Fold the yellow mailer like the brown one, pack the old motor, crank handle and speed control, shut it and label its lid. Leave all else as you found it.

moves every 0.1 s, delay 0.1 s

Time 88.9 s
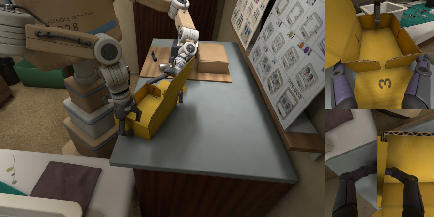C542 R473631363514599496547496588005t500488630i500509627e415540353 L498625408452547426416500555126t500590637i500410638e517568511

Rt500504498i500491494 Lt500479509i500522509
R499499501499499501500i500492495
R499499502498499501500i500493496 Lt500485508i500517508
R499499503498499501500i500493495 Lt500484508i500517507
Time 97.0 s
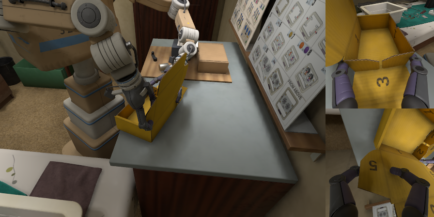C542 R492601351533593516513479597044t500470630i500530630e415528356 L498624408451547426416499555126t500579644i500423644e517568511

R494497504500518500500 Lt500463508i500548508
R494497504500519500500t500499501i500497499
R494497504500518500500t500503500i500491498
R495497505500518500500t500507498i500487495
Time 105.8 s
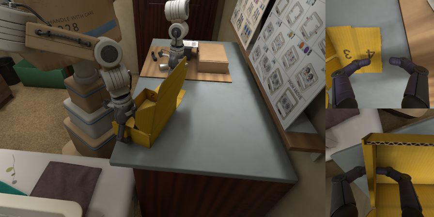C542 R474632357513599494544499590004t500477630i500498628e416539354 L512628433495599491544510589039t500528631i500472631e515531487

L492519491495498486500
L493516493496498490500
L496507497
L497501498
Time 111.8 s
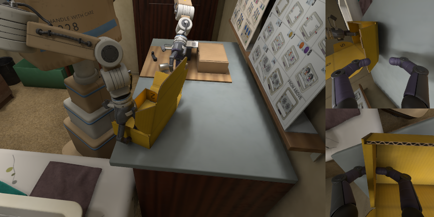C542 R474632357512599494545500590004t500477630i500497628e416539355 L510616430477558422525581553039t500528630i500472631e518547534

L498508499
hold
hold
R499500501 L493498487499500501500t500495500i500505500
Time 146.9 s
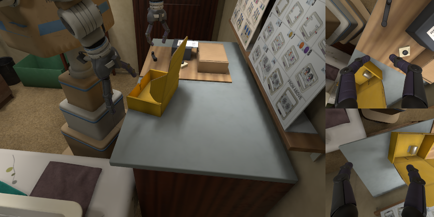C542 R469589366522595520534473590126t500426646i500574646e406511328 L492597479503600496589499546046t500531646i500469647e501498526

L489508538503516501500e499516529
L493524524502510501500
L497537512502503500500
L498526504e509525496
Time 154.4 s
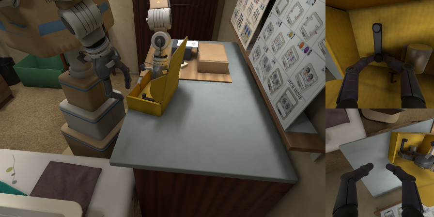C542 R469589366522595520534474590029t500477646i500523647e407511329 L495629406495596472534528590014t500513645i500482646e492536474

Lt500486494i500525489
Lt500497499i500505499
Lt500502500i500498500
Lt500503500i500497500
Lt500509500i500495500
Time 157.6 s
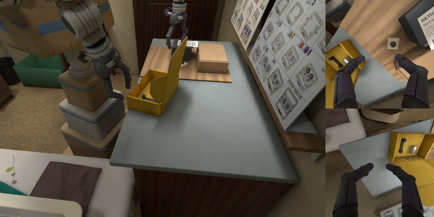C542 R470589366522595519534474590029t500477646i500523647e407511328 L517597474498600496573504568073t500545646i500456647e504506524

L508537511
L502527504501500499500
hold
hold
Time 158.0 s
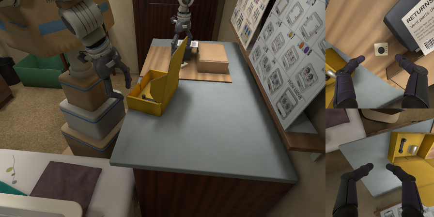C542 R470589366522595519534474590029t500477646i500523647e407511328 L523609481500600500577500564073t500545646i500456647e506513525

hold
L499499500
hold
L501510500t500495500i500505500
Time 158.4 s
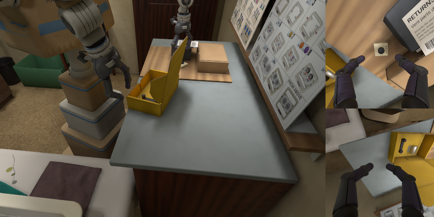C542 R470589366523595519534474590029t500477646i500523647e407511328 L523609481500600500576500564073t500545646i500456647e506513525

L503531501
L503542502500501500500t500495500i500505500e504526488
L502540502t500495500i500505500e504523489
L500526501t500495500i500505500
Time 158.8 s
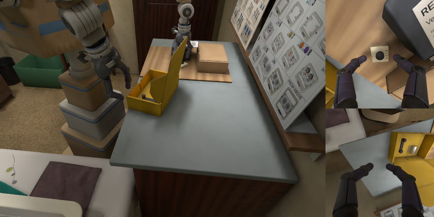C542 R470589366522595519534474590029t500477646i500523647e407511328 L525623481500600501577500564063t500540646i500460647e507520522

L499511501t500495500i500505500
L498502501t500495500i500505500
Lt500495500i500505500
Lt500495500i500505500
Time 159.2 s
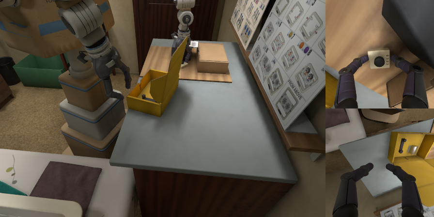C542 R470589366523595519534474590029t500477646i500523647e407511328 L524628481500600500577500564051t500533646i500466647e508524521

Lt500495500i500505500
Lt500497500i500506499
R499499501 Lt500491498i500515496
Lt500485496i500524493
Lt500483495i500525492
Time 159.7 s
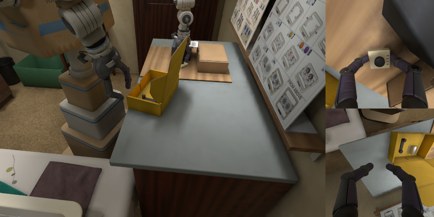C542 R470589366522595519534474590029t500477646i500523647e407511329 L524628481500600500577500564045t500531646i500469646e507524521

Lt500482495i500525493
hold
L499494500
L499487500i500526492
L499473501
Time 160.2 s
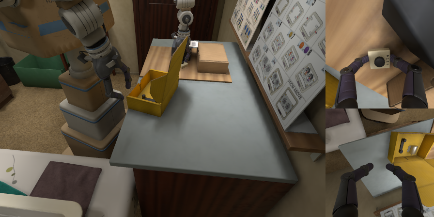C542 R470589366522595519534474590029t500477646i500523647e407511329 L525628481500600500577500564044t500530646i500469646e507524521

L499457501
L499448501
L499445500
L499457500
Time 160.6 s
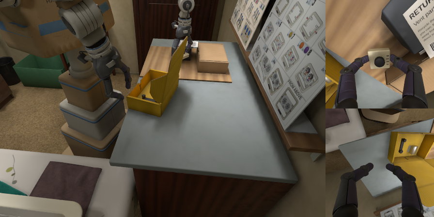C542 R470589366522595519534474590029t500477646i500523647e407511329 L525611481501600500577500564044t500530646i500469646e506514525

L498478500
hold
hold
hold
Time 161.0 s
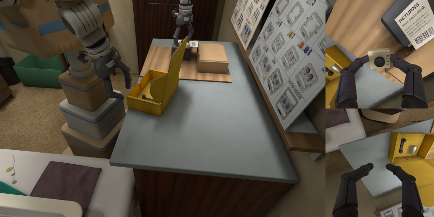C542 R470589366522595519534474590029t500477646i500523647e407511329 L524600481500600500577500564044t500530646i500469646e505508526

hold
hold
L498499500
L498499499
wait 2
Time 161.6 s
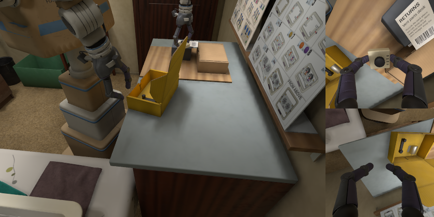C542 R470589366522595519534474590029t500477646i500523647e407511329 L524601481500600500577500564044t500530646i500469646e505508526

hold
R505494502503506504500 L489491489499497500500e499494492
R510489504506513507500 L477485477499493500500e499491485
R512487504507515508500 L470488469499491500500e500495478
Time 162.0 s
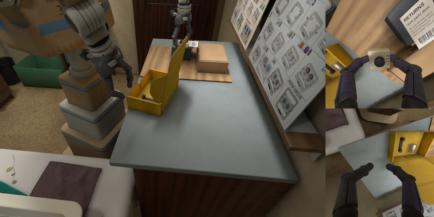C542 R471588367520596521541472587029t500477646i500523647e408511329 L521599477500600499575500566044t500530646i500469646e504507525

R512488504508515508500 L466495464498490500500e500499473
R512488504508515508500 L464499463498489500500e500502470
R512487505508516508500 L464499462498489500500e498502465
R512488505508515508500 L466502462498489500500
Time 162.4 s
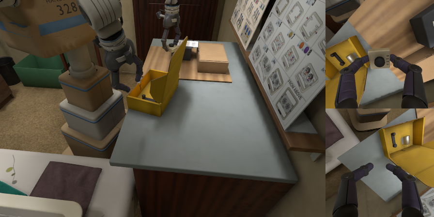C542 R477583369514595529563469571029t500477646i500523647e414509334 L507597461501600498564501577044t500530646i500469646e504506514

R512488505508515508500e516493515 L468506461498489500500
R512488505508515508500e517492517 L470511460498489500500
R512487505507515508500e516493517 L472515460498489500500
R512488505507515508500e515495517 L474517461498489500500
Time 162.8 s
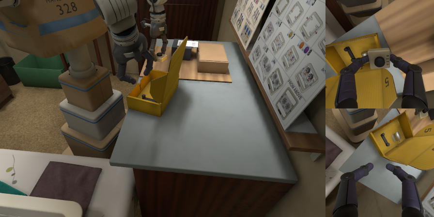C542 R483578370509592537581471551029t500477646i500523647e420507339 L494601444502600496550503587044t500530646i500469646e502508497

R512488505507515508500e516497518 L475519463498489500500
R512487505508516508500e516498518 L480528468499491499500
R511488506508515508500e515498518 L488536477500494499500
R512488506508515508500e516500520 L496541487502497498500
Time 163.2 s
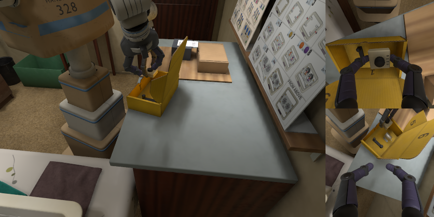C542 R488573372507588546594478527029t500477646i500523647e426505346 L485612428503600496537503593044t500530646i500469646e496517479

R512488505507515508500e517502522 L502538497502499498500
R511488506507515508500e516503522 L503531501501500499500
R511488507508515508500 L502523502
R511489506508515508500 L500511502
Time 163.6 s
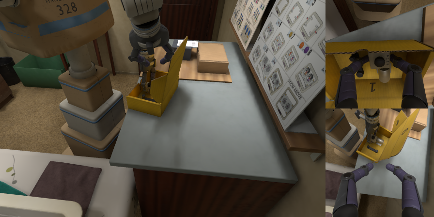C542 R494568374508584554599488504029t500477646i500523647e432505354 L485628426505600499535500594044t500530646i500469646e491528472

R511489506507516508500
R510488506507516508500 L499499501
R510488506508515508500 L499499501
R510489506508515508500
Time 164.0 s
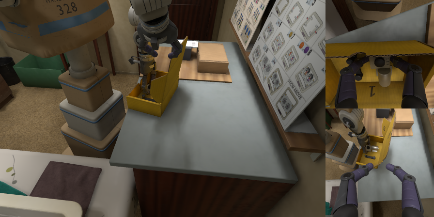C542 R500563376511578561598502480029t500477646i500523647e437507361 L485630426505600498535500594044t500530646i500469646e491531471

R510489506508514508500
R505493504505509504500
hold
hold
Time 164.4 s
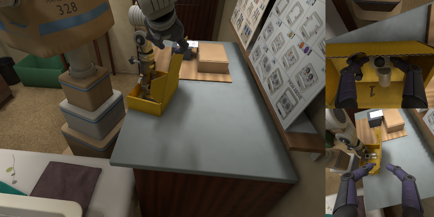C542 R504560377515574566593513465029t500477646i500523647e439510364 L485630426505600498535500594044t500530646i500469646e491531471

hold
hold
R497499502
R496499503 L500499502
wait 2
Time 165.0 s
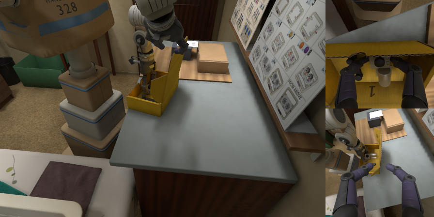C542 R504560377515573566593513465029t500477646i500523647e439510364 L485630426505600498535500594044t500530646i500469646e491531471

hold
R499508510t500505500i500494500 Lt500491498i500513498
R501517518 Lt500501500i500501500
R502520521t500505500i500494499 Lt500502500i500498500
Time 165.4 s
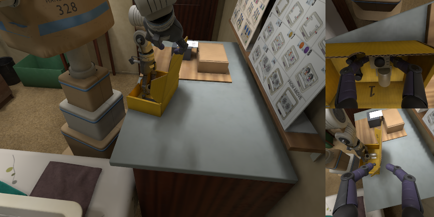C542 R504561379515573566593513465027t500478646i500522647e439510364 L485630426505600498535500594044t500530646i500469646e491531472

R502520521t500505500i500494499 Lt500504500i500496500
R502520521t500505500i500495500 L499498501t500509500i500492500
R501518519t500505500i500495500 Lt500509500i500491500
R499511513t500505500i500496500 Lt500505500i500494500
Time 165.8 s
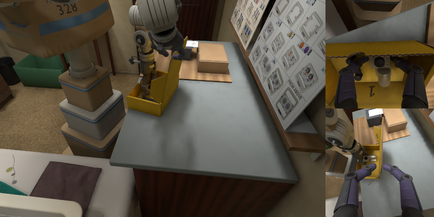C542 R506571387515573566593513465013t500485646i500514646e442516369 L485630426505600498535500594054t500535646i500465647e491531472

Rt500505500i500495500 L499495501i500498500
Rt500505500i500495500 L498477502498500500500
Rt500505500i500495500 L497457504496500501500i500501500
Rt500504500i500497500 L500451509494499501500
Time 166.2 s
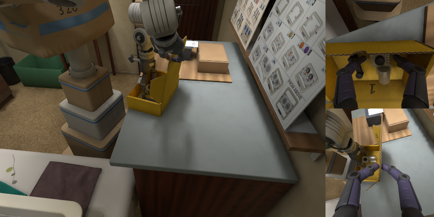C542 R506574390515573566593513465002t500491646i500510647e443519371 L485626426505600497535501594064t500540646i500459647e492528473

Rt500504498i500493497 L504456515490497500500e521472538
R498499502t500508495i500485492 L510467523481493498500
R499499503t500511493i500480489 L512478528475490497500
R500499503499502496500e499500495 L511485526477491498500
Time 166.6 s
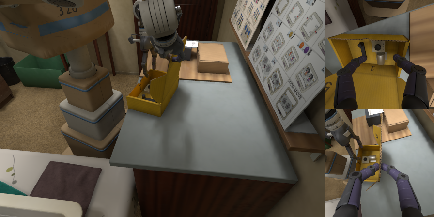C542 R506574390515573566593513465000t500493646i500508647e443519371 L487608431507598479531518594064t500540646i500460647e501517491

R492502504498500494500t500512495i500482491e494500482 L509490521482493498500
R484507506498497496500e484509457 L508492517484494498500
R488501503496498492500t500511495e472521437 L507493518483494498500
R493496500494501485500e466532440 L510491523477492498500
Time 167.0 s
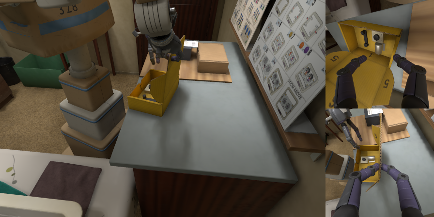C542 R505575392519574565594507466000t500493645i500507646e440519362 L492602440514587452521545587064t500540646i500460647e507521517

R492496500493502482500e469536457 L514487527472489497500
R491496503493501482500e473531471 L519483527470488496500
R491498504494500483500e476524479 L523481521469488495500
R491501503494500483500 L528479512468487494500
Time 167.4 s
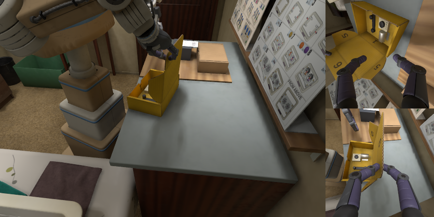C542 R503574392537573557592481465000t500493645i500507646e426533341 L498597450526563427511573567064t500540646i500460647e497538555

R491502502495500483500 L530476505469487494500
R491502501495499483500 L530475501468487494500
R491502502494499483500 L527477500470488494500
R492503503494500483500 L514486500482493496500
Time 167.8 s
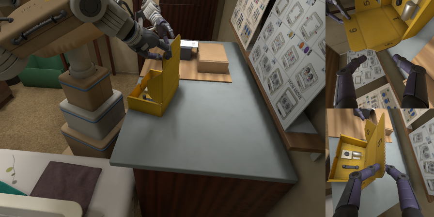C542 R500575392555566550583455468000t500493645i500508647e416543334 L511587453545524414507595530064t500540646i500460647e486549565

R492504503494500483500 L503494499493497498500
R492505503493500483500
R493506503493499483500
R494507503494499483500
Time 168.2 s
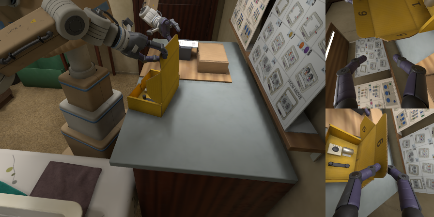C542 R498575393571555544569432473000t500495644i500510647e406551331 L515583454551509414509598515064t500540646i500460647e485554563

R494509503494500483500t500508496i500478489 L499499499
R494510503493500483500
R495510502493500483500t500506498
R496511502493500483500
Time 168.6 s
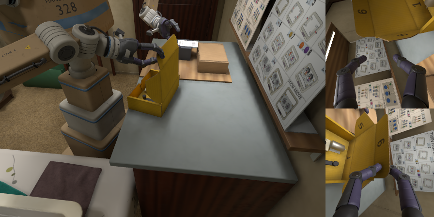C542 R495577394583539540549415480000t500496643i500512648e395562331 L515583453551508414509598515064t500540646i500460647e485555563

R497512502492500484500e478524511
R498513502492500484500e481522513
R498514501493500483500t500503498i500474487
R498514501493500483500
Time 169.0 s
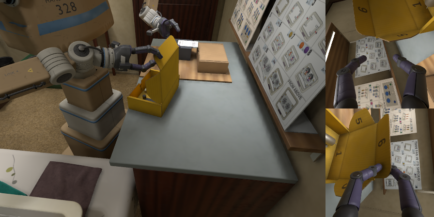C542 R494579395590521538526404489000t500498643i500514648e385571335 L515583453551508414509598515064t500540646i500460647e485555563

R498514501492500483500t500501500
R498515500492501483500
R499514500493501484500i500473487
R500514500493500484500
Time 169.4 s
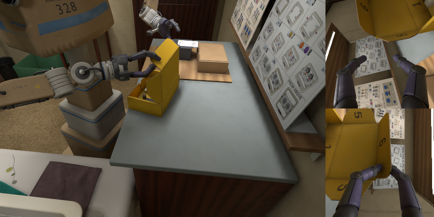C542 R494582395593500536500400499000t500499643i500513648e379580342 L515583453551508414509598515064t500540646i500460647e485555563

R500513500493500483500i500474487
R500512500493500483500
R500511500493500484500t500503499i500475487
R501511499493500484500
